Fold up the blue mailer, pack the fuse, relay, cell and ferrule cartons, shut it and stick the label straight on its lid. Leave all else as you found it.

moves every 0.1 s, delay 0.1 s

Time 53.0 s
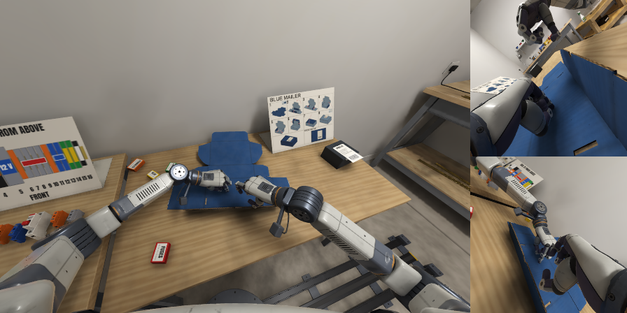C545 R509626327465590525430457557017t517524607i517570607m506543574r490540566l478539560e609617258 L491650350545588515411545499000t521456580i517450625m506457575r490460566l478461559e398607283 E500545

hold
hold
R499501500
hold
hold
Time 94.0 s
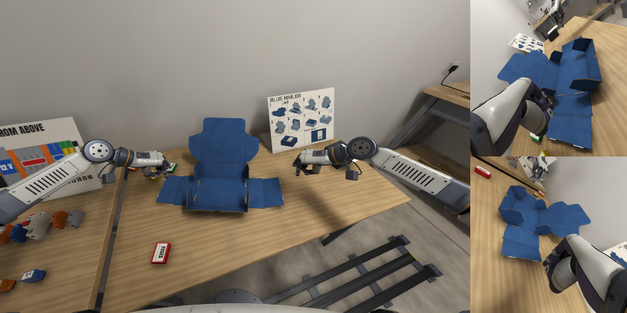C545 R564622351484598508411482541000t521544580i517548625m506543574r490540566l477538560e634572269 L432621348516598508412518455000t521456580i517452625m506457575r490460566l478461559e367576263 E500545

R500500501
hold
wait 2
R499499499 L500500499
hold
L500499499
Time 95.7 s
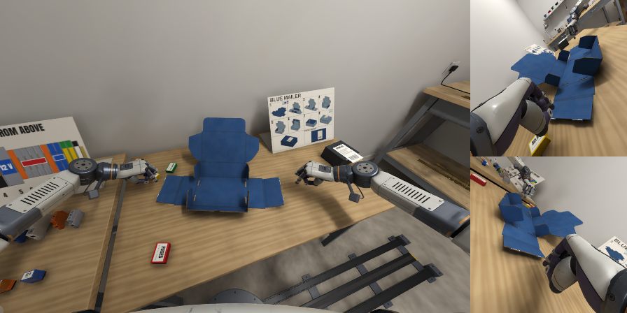C545 R568637351458588520420453537000t521544580i517548625m506543574r490540566l477538560e633582262 L415635352539590520420544459000t521456580i517452625m506457575r490460566l478461559e368584257 E500545

R500529500506500514500 L494536501505500491500
R498523500504500508500e484532495 L503531500503500495500
R497517500502500503500e487524495 L507523499501500498500
R497509499e493512497 L512512498501500499500
L517504496501500498500
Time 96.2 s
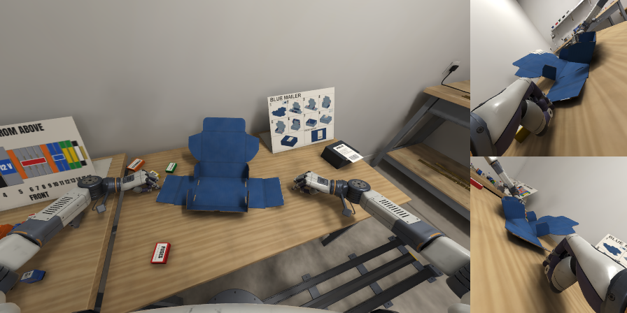C545 R567649351444579526429438533000t521544580i517548625m506543574r490540566l477538560e626598259 L414650353549583525426555462000t521456580i517452625m506457575r490460566l478461559e374596259 E500545

L518501494501500497500
L518500493502500497500
L519501492502500496500
L517500492502500496500e505511490
L510500495i499500500e505510493
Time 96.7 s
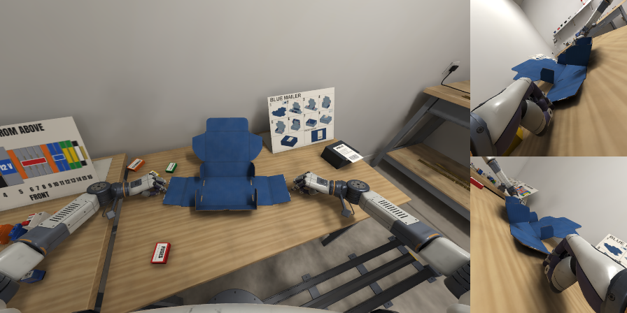C545 R566649351444579526429438533000t521544580i517548625m506543574r490540566l477538560e625599259 L423650349554580527429560464000t521456580i518452625m506457575r490460566l478461559e375599255 E500545

L504500498e503505498
Le501501501
hold
hold
R494500507500499500500e494507506 L501500499500499500500
R489500513500498500500e488512512 L502500499500498500500
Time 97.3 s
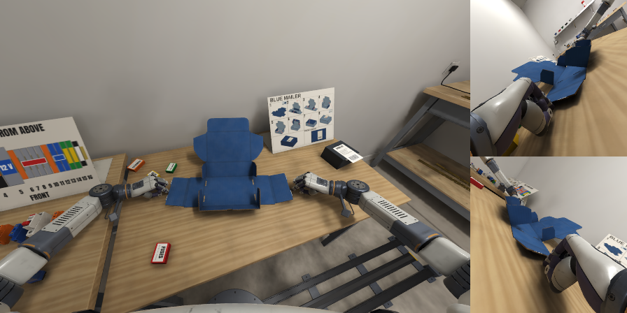C545 R566649351444579526429438533000t521544580i517548625m506543574r490540566l477538560e625599259 L425651349555579528430561464000t521456580i517452624m506457575r490460566l478461559e377601253 E500545

R490498511500498500500e491509510 L502498499500498500500
R494495504e497502503 L503495500
R495493499 L505490500i500499500
R494490498i500501500 L508487500
R491489499499500498500 L510486500499500501500
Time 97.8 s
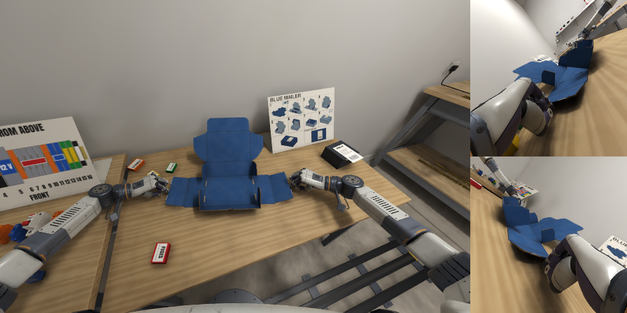C545 R563647354444579525428438531000t521544580i517546624m506543574r490540566l477538560e622602262 L426648348554579529430561463000t521456580i518454624m506457575r490460566l478461559e375600252 E500545

R488487500498500496500i499503501 L512486500498500503500
R485486500498500495500 L514485501497500505500
R485487500498500495500 L516487501497500505500
R490493499498500496500 L511492501
R495498500i499503501 Li499495502
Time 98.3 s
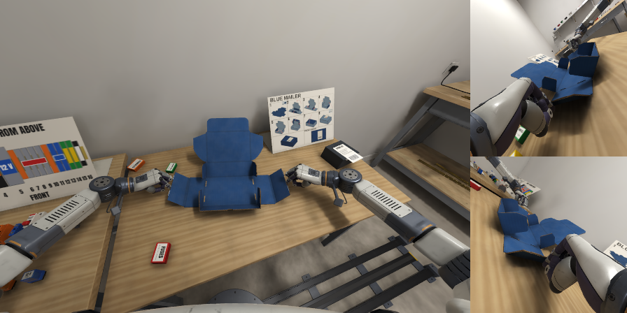C545 R557641354449583523424444533000t521544580i518546624m506543574r490540566l477538560e625597263 L432641349549583527427556461000t521456580i518456623m506457575r490460566l478461559e372595253 E500545

Ri499503501 L502501500500500501500
Ri499504501 Li499494502
Li499493502
Li499493502
R499502500i499505502
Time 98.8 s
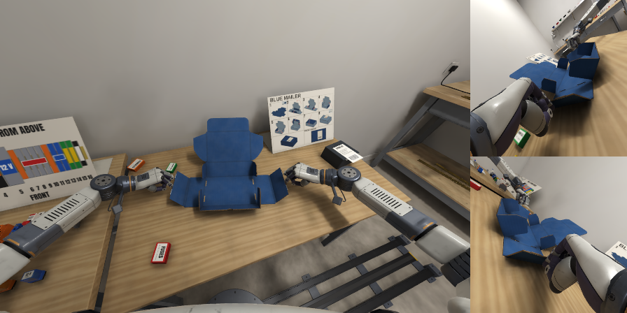C545 R556640354450584522423445534000t521544580i518546624m506543574r490540566l477538560e626596264 L433640349548584526426555460000t521456580i517453624m506457575r490460566l478461559e372594253 E500545

Ri499506502 Li499493502
hold
Ri500502500
hold
Ri499504501 Li499495501
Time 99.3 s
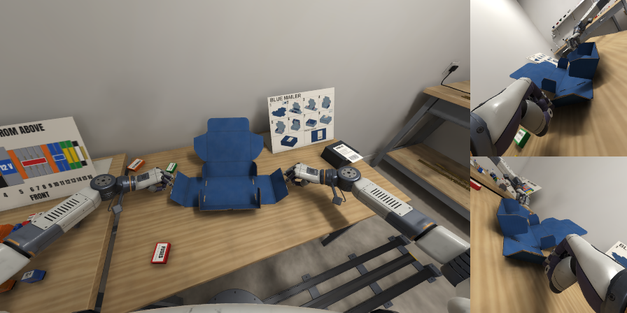C545 R556640354450584522423445534000t521544580i517548624m506543574r490540566l477538560e626596263 L433640349548584526426555460000t521456580i517451625m506457575r490460566l478461559e372594253 E500545

hold
R494497500499500497500 L507497500498500503500e496492505
R487492501497499493500 L515493500496500506500e494485509
R481490501496499491500i499506501 L520491501495500509500
R479491501495500489500 L521492501494500510500
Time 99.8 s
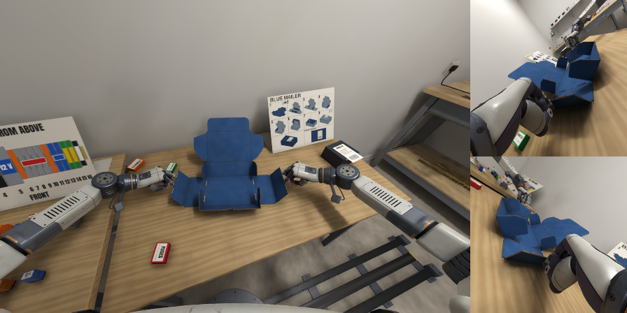C545 R554638354454586520421449534000t521544580i517546624m506543574r490540566l477538560e626594265 L436638349545586524424551459000t521456580i517452625m506457575r490460566l478461559e370591255 E500545

R479494500494500487500 L520493502494500512500
R480495501494500486500i499507502e498480525 L520494503493500514500
R481496501493500484500 L519496503491500516500
R481498501492500482500 L519498502490500517500i499493502
R482500501493500483500i499507502 L517500503491499516500
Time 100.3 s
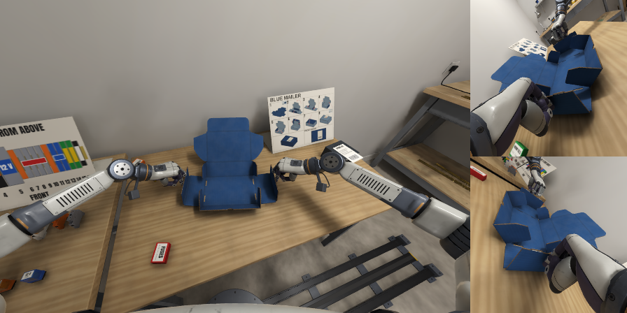C545 R545636354475596511411473538000t521544580i517547624m506543574r490540566l477538560e626585277 L445636349524596513415527455000t521456580i517452624m506457575r490460566l478461559e371584266 E500545

R484502501494501486500i499507502 L515503502493499513500
R487504500497501494500 L513505501497500506500i499494501
R489506499501500502500 L512506500501500499500
R491509498503500508500 L510509499504500492500
R493511498505500511500 L509511499506500489500i499493502
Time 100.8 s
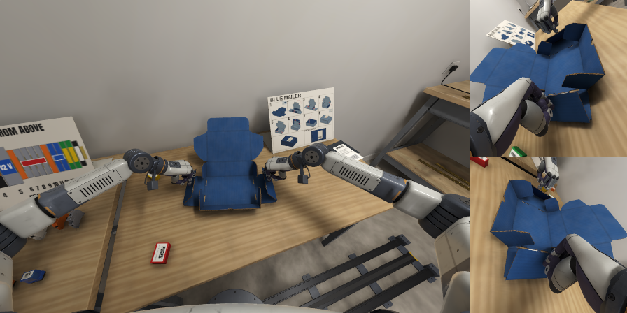C545 R538637354492600504409491539000t521544580i517548625m506543574r490540566l477538560e620583286 L452637349507600504413509452000t521456580i517452624m506457575r490460566l478461559e375584275 E500545

R494512499504500510500 L506512499505500490500
R494512499503500507500i499505501 L506512500504500493500i499493501
R495509500502500504500i499504501 L504509501i499496500
R499504500
R505496500500500501500 L495495500500500499500
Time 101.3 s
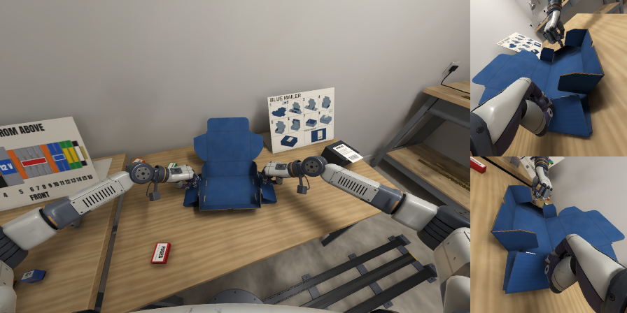C545 R534642353478597510411476538000t521544580i517549625m506543574r490540566l477538560e620589282 L456642350521597512415524454000t521456580i517451625m506457575r490460566l478461559e375589271 E500545

R513489500500500502500i499504501 L488489499501500498500i499494501
R521488501502500504500i499503501 L478488498502500496500
R528490501503500505500 L471491498503500495500i499494501
R530494501i500501500 L470493499i499494501
R530495501500500500500 L471495499500500500500e491488489
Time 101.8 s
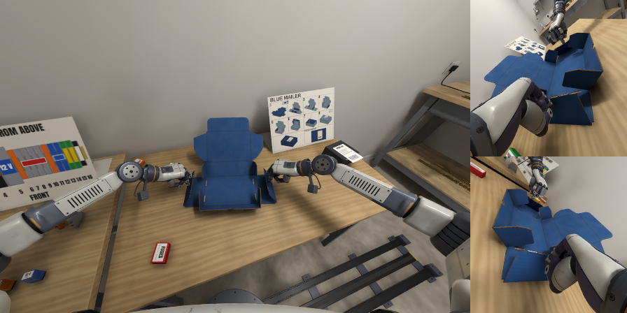C545 R542638354473596512412471538000t521544580i517551626m506543574r490540566l477538560e624587277 L448638349526596514416529454000t521456580i517451625m506457575r490460566l478461559e371586265 E500545

R528493502498500498500i500501500 L472493500498500502500i499496501e492486493
R526490502498500496500i500501500 L474489500498500504500i500501500
R523483502498500495500i501496499 L477482500497500505500i500502499
R519476501497500494500 L480476499497500506500i500502499
R515470502497500494500i500496499 L485471500497500506500
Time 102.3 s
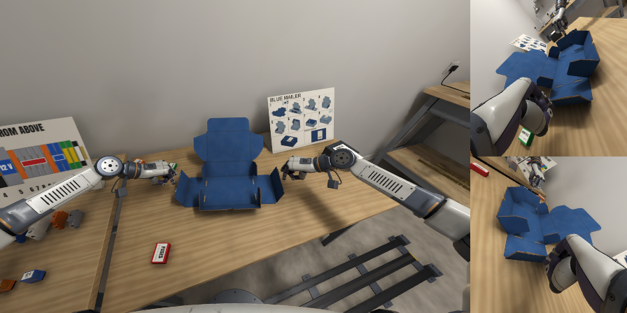C545 R556633354477597510411475538000t521544580i517551625m506543574r490540566l477538560e629582272 L434633349522597512415525454000t521456580i517451625m506457575r490460566l478461559e367579261 E500545

R510470501498500495500i500499500e505482503 L491470500497500505500i500502500
R505479501499500497500 L495479500
hold
L500499500i500499500
R500500500
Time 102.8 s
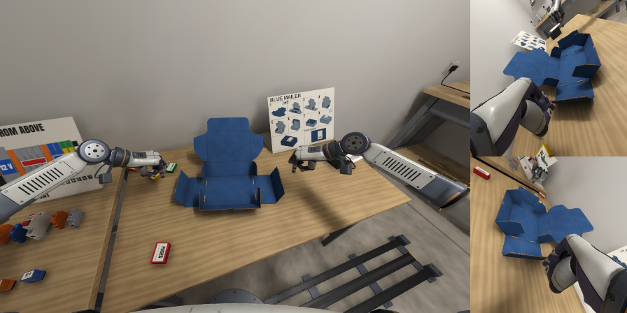C545 R561621355484598508410482539000t521544580i517548625m506543574r490540566l477538560e631575273 L429621348515598509414518453000t521456580i517453624m506457575r490460566l478461559e366574261 E500545

R500500500
Lt500500501i500498501
Lt500499511i499487504m500500508r500501502l500500501
Lt497513533i500467504m499495526r500503518l500502510
Lt495540542i501456501m498462546r498481546l499494534
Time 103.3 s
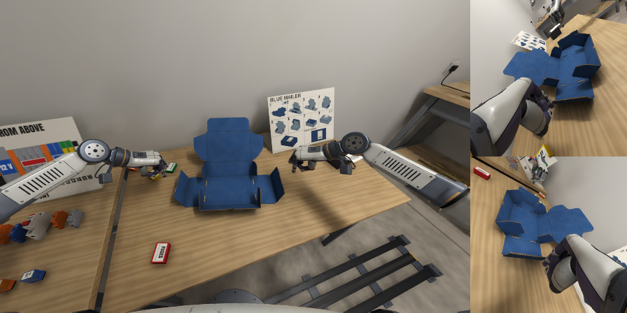C545 R561621355484598508410482539000t521544580i517548625m506543574r490540566l477538560e631575273 L429621348516598509414518453000t521455588i517444627m506457580r490461568l478462560e366574261 E500545

Lt495552529i504459497m498440539r496448551l495464547
Lt497541510m499446520r497434532l494436530
Lt499522498i503485496r500453508l496446508
Lt500509498m500490500r501479499l499472495
Lt500504499r500493499l500491497
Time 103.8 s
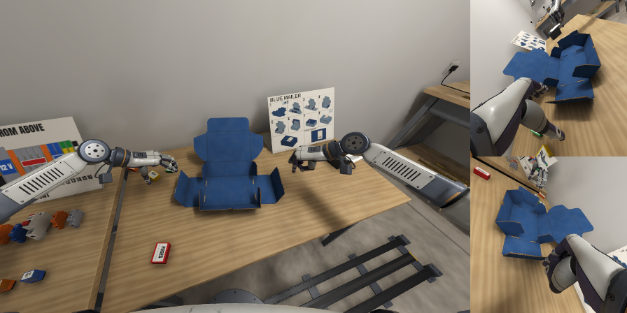C545 R561622355484598508410482539000t521544580i517548625m506543574r490540566l477538560e631575273 L429621348516598509414518453096t515510624i521398625m504396625r487397622l472403606e366574261 E500545

Li500497499l500496498
Rt500501506i499507502m500500503 Lr500499500l499497498
Rt498494527i499525504m499501518r500498511l501499504
Rt496470542i501542503m498520540r499505534l501499523
Rt495452535i503542499m498554545r497538553l497522545
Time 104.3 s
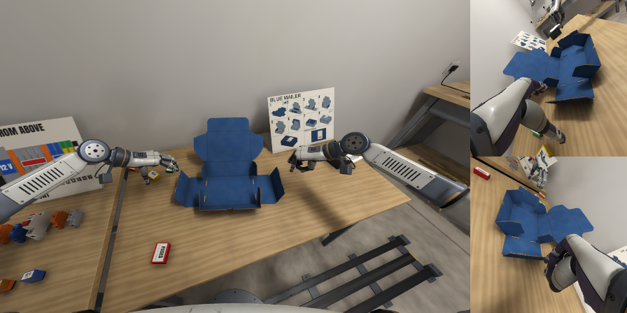C545 R561622355484598508410482539000t520542598i516562628m505543587r490538574l478537563e631575273 L429621348516598509414518453096t515512623i521395624m504393626r488393622l472399604e366574261 E500545

Rt496452515i504534496m499553530r498565541l492556540
Rt499472501i503520495m500536509r499558518l493559519
Rt500487498m500518500l497542496
Rt500495499r500511498l501515494
Rt499500500i501501500m500501500r500502499l501504498
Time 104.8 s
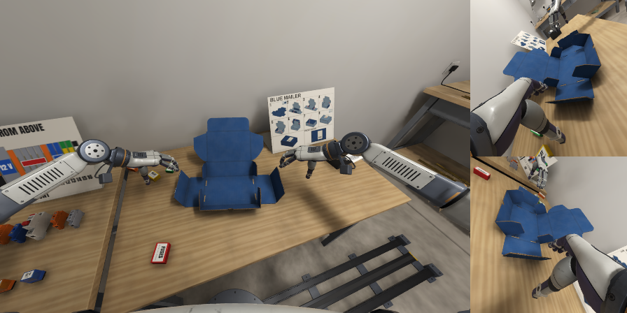C545 R561622355484598508410482539096t515489623i521602625m504603625r488604622l471599605e631575273 L429621348516598509414518453096t515512623i521395624m504393626r488393622l472399604e366574261 E500545

R490497497498508501500t500515501i500491500m500488500r500489499l501496502 L501503503496498498500
R475492492495519503500t500511501i500491500 L501508509490495494500
R465488488494527504500t500512500i500491499m500488500r500488500l501495503 L501511513486493491500
R462488486494529505500t500511500i500491499m500488500r500487500l500494503 L500512513486492490500
R461490484495527506500t500513500i500489500m500488500r500487500l500492503e496509502 L501512513486492490500
